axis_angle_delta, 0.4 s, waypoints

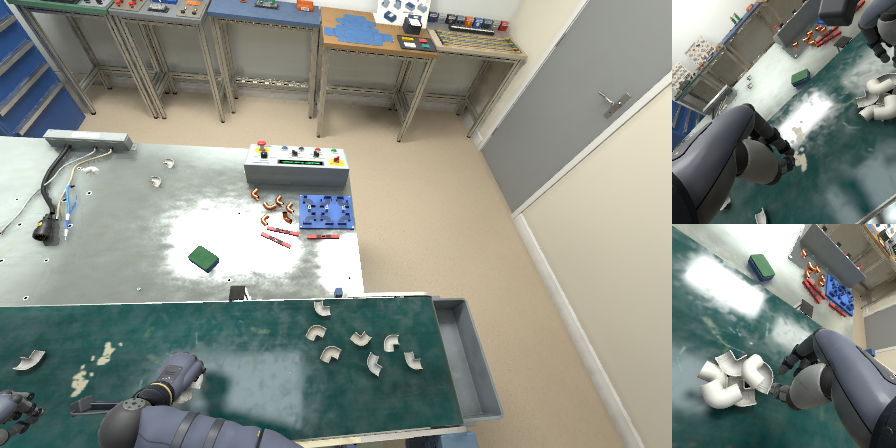R 565 52 217, -12 -1 -99, 98 -15 -12, 4, tips 15 33 125, 15 61 126, 6 43 74, -10 40 66, -21 39 59. L 507 287 294, 7 -2 -100, -98 17 -7, 0, tips 14 -39 123, 19 -49 125, 6 -44 68, -10 -41 61, -22 -40 55. Base. Camera 492 -205 1011, 55 -13 -83, -4 -99 13

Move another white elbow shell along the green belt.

right position: -3.4 0.1 -2.0; rotation: 0.12 -0.53 0.84 29.6; gripper: 0.4; thumb: 0.0 0.0 0.0; index: 0.0 0.0 0.0; middle: 0.0 0.0 -0.1; ring: 0.0 0.0 0.0; little: 0.0 0.0 0.0
left position: 0.0 0.1 -0.2; rotation: -0.02 0.57 0.82 0.6; gripper: 0.0; thumb: 0.0 -0.4 -0.1; index: 0.0 -0.1 0.0; middle: 0.0 0.0 -0.1; ring: 0.0 -0.1 0.0; little: 0.0 0.0 0.0
base: 0.0 0.0 0.0
